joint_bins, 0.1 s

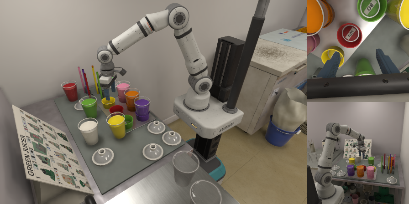R joints 20 20 100 0 59 23, 542 -179 185, 0 0 -100, 69 72 0, 72. Torso joints 482. Base. Camera 803 656 757, -43 -68 -59, -84 54 1

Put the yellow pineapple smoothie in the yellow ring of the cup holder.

128 128 128 128 128 128 159 128 128 128 128
